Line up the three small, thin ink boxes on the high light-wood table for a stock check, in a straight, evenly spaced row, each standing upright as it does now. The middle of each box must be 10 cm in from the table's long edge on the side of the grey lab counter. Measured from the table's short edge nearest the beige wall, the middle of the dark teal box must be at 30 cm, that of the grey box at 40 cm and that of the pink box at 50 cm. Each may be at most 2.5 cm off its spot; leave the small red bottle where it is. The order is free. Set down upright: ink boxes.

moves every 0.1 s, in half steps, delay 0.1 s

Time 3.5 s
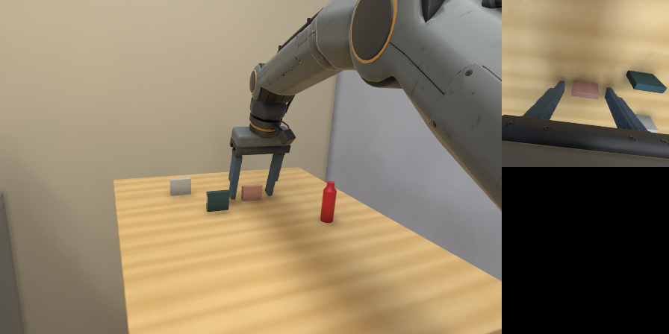C516 R506576459489595528406500465077e537489338

R500500500500500500460
R500500500500500500460
R500500500500500500490
R500500500500500500490
R500500500500500500490
hold
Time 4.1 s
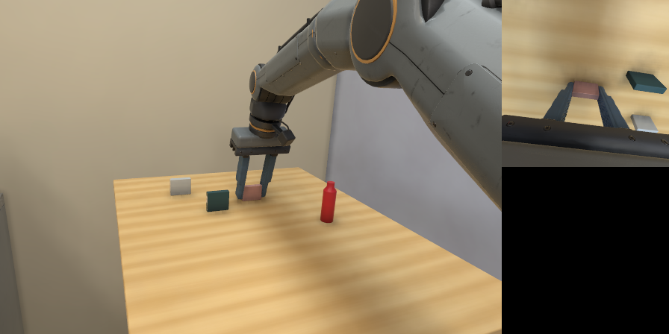C516 R506576459489595528406500465048e537489338

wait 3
R501472498
R500446494
R492428475
R487434457
R486450451
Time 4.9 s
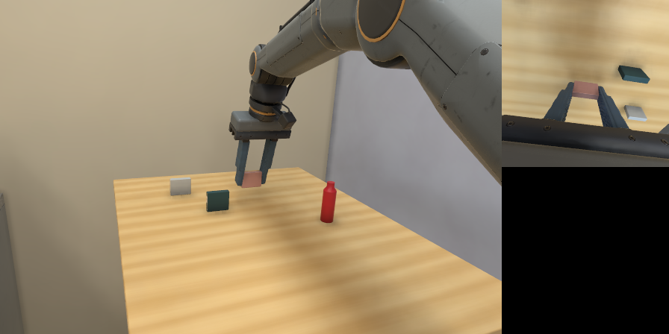C516 R504563455489595529406500465048e537481332

R489472458
R492492475
R496496491
hold
hold
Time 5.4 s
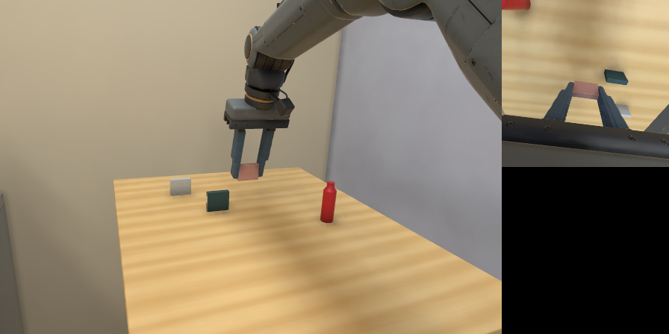C516 R503559449489595528406500465048e537475328

R491500473
R482500443
R475496417
R472500403
R468500396
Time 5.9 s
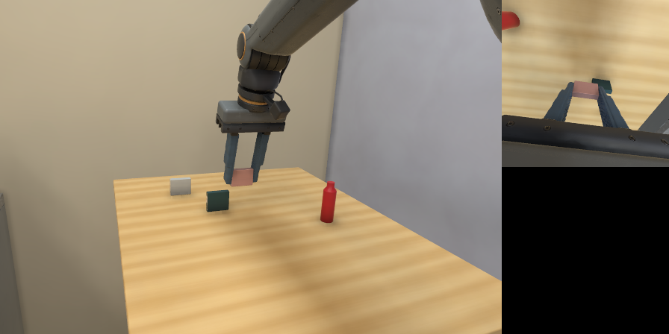C516 R497560433489595529406500465048e536464316

R468498396
R469500398
R469500398
R469500398
R468500398
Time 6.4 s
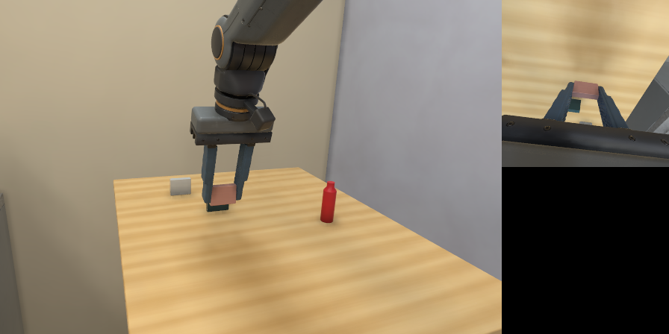C516 R489560406489595529406500465048e537452296

R469506398
R471516401
R472536412
R476556427
R485562455
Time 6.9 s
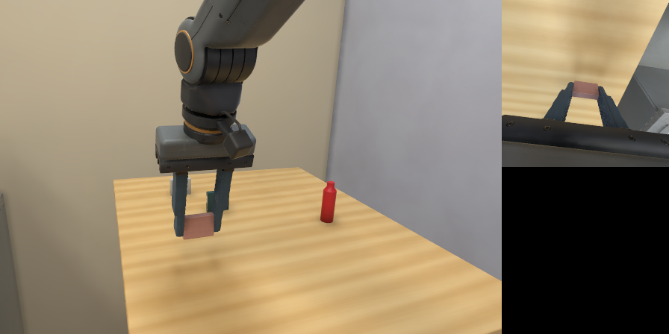C516 R481567382489595529406500465048e537446284

R496554478
R500540494
R500524500500502500500
R500510500
R500502500500500500500
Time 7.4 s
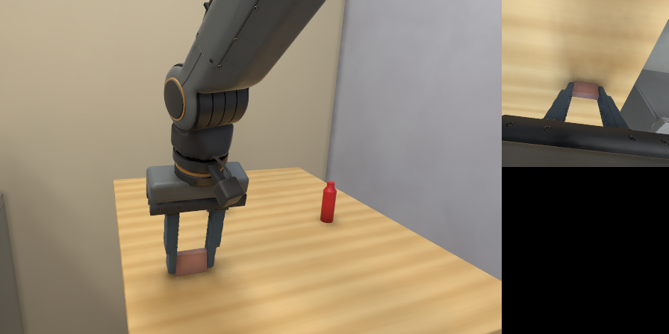C516 R480576379490595528406500466048e535448286

hold
hold
R500500500500500500538
hold
hold
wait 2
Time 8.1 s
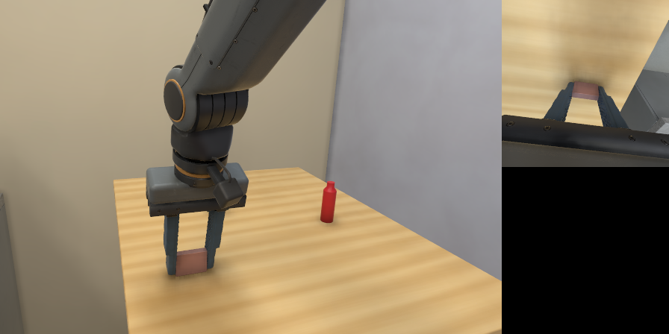C516 R480576379490595528406500465065e534448286

hold
hold
hold
R501470504
R503438513498500499500
R504426538496500499500
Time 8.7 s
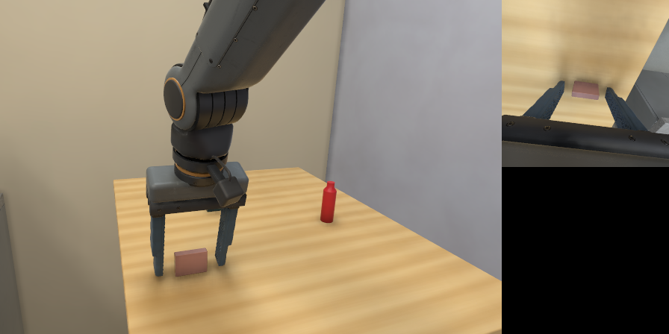C516 R480574380490595528406500465086e535447286

R506436568493500496500
R509458589491500495500
R512478603492500498500
R512494609492500498500
R512498609493500496500
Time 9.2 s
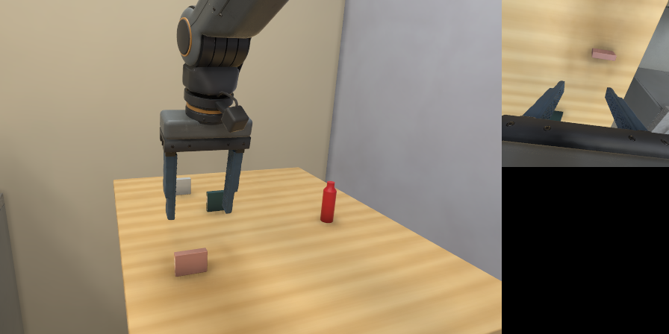C516 R483560401492597521406500465086e533454300

R510500608495500497500
R512502609494500498500
R512504607494502498500
R512506603495502497500
R508510579497500497500
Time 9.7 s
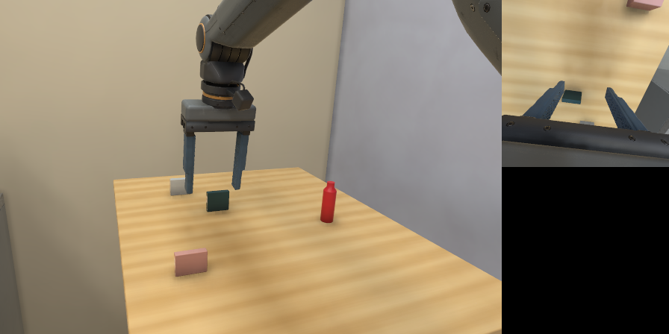C516 R486560427494599515406499465086e529470320

R506516553498500499500
R503510528500500500500
hold
hold
hold
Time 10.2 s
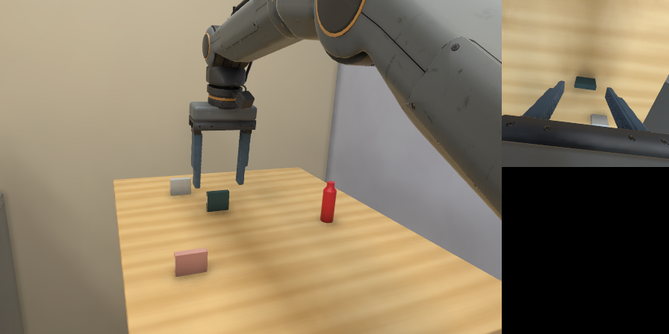C516 R487562439495599512406500465086e527484332

R499524504
R498548506
R498558508
R498544506
R499532504
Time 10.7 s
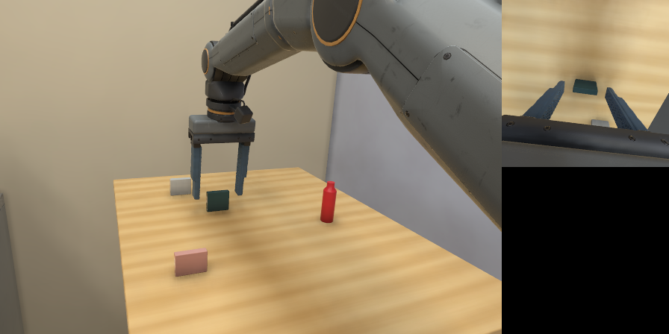C516 R487570440495599512406500465086e526486333

R499520502502498501460
R499510502502498501460
R500506500500500500460
hold
R500500500
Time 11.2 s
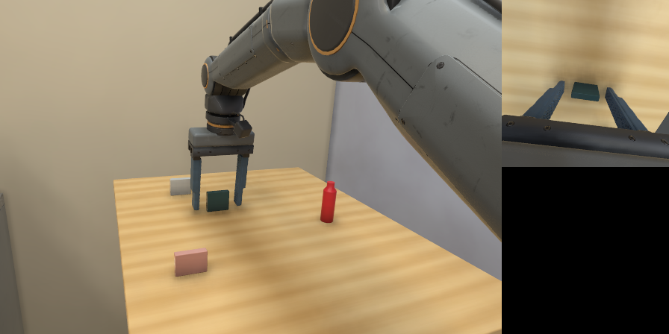C516 R487576441495599513406500465086e526488334

R500500500500500500460
R500500500500500500460
R500500500500500500490
R500500500500500500490
R500500500500500500490
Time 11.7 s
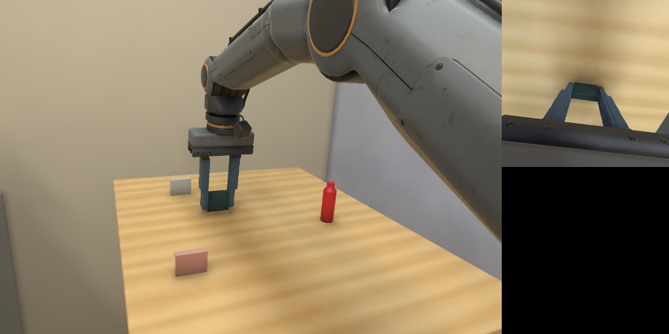C516 R487576441495599513406500465048e526488334

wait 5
R493478496
R486458490
R479458484
R478476484
R482490489
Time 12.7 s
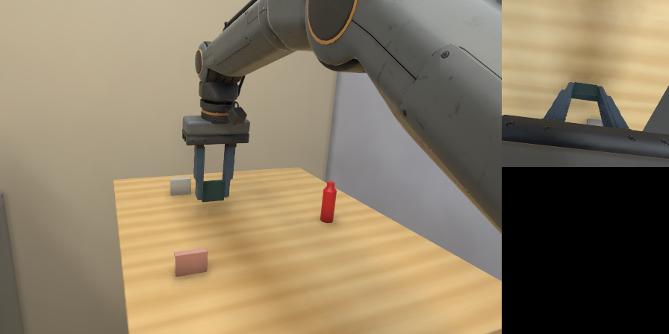C516 R483569438495599513406500465048e525485332

hold
hold
hold
R476500483
R450500464
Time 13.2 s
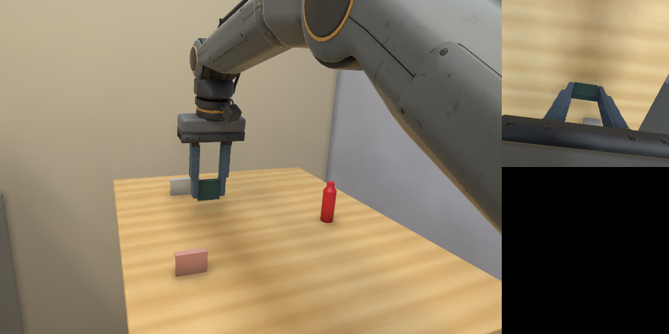C516 R480568437495599512406500465048e523485331

R429504450
R425514449
R439528459
R462534473
R484530490
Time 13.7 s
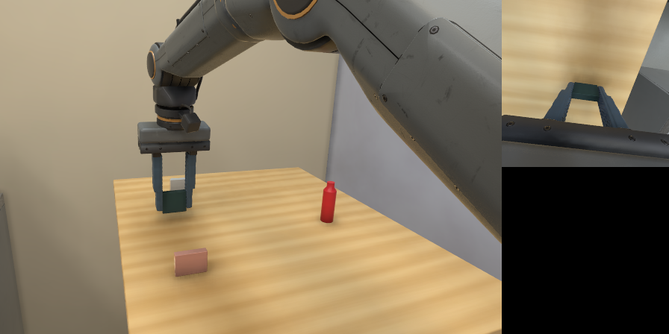C516 R464573426496599513406500465048e516483325

R495520495
R500510500
hold
hold
R500500500
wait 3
R500500500500500500538
hold
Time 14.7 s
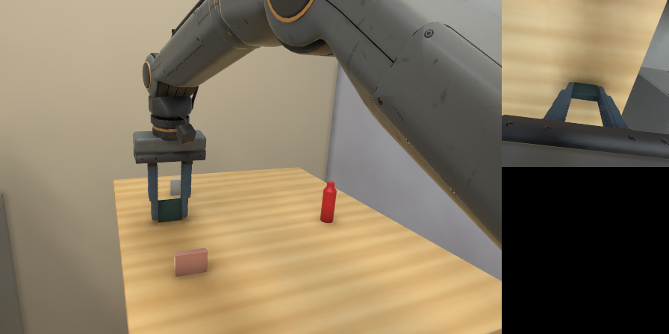C516 R463576425495599513406500465048e516483326

hold
hold
hold
hold
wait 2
R500474500
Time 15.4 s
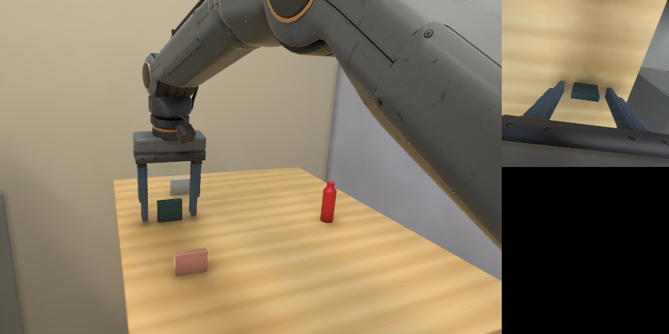C516 R463576425495599513406500465086e516483326

R501448504
R500434529512500503500
R501440556523500508500
R501456579530500512500
R504478594532500513500
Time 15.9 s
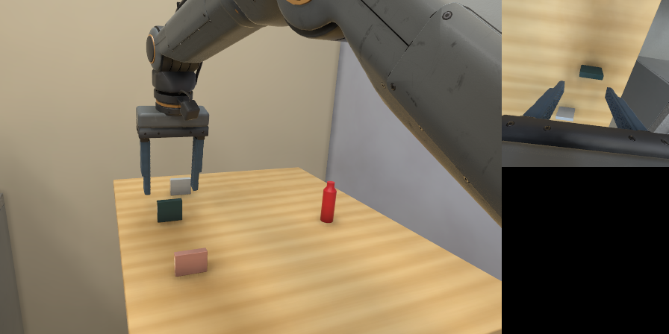C516 R463562436490596526406500465086e518480324

R502492600532500513500
R503496596532500513500
R502502577528500510500
R502504554521500508500
R499504527511500505500
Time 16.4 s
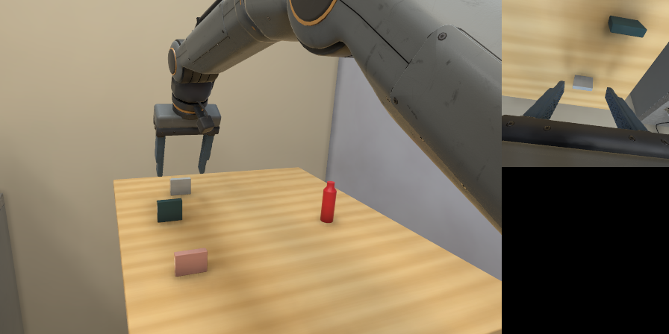C516 R464561457482586548406500465086e521483328

hold
R500500500
hold
R499504502
R496524514502498501500
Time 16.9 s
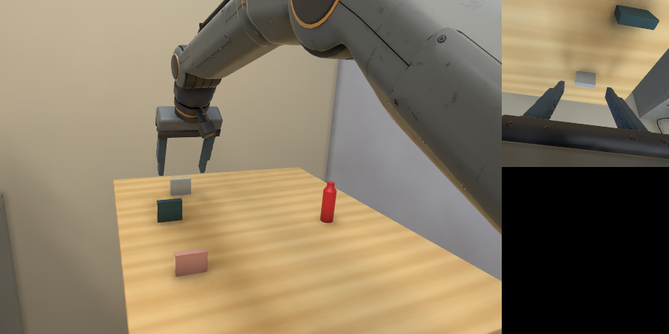C516 R464562459481585550406500465086e521484329

R491546527
R490554528
R492544523
R496530515
R497518512502500501460
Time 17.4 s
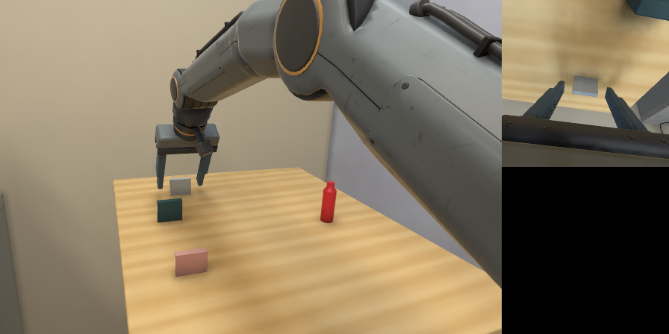C516 R462573465481585550407500464086e519493334

R498510506502500501460
R499504502500500500460
R500502500
R500500500500500500460
R500500500500500500460
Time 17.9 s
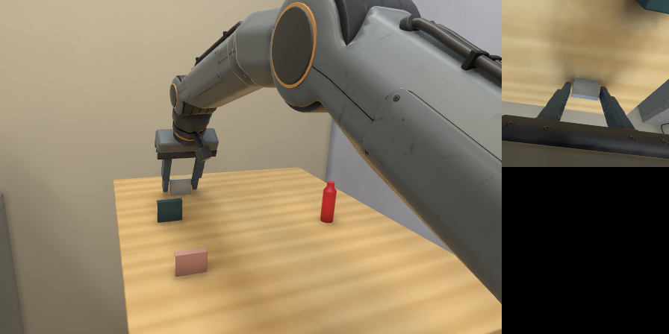C516 R462574466481584550407500464049e518495335

R501500498500500500490
R501500498500500500490
R500500500500500500490
hold
hold
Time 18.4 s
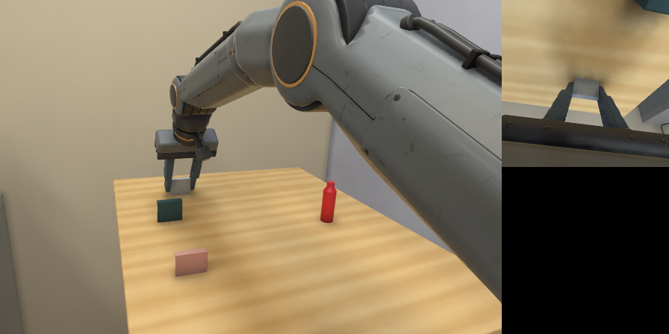C516 R462574465481584550407500464048e518495335

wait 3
R501472498
R502442492
R506424471
R509430453
R508448446
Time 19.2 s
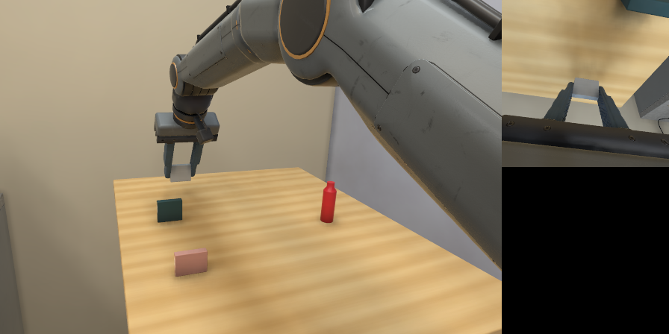C516 R463561460481584551407500464048e520484329

R507472452
R503490472
hold
hold
hold
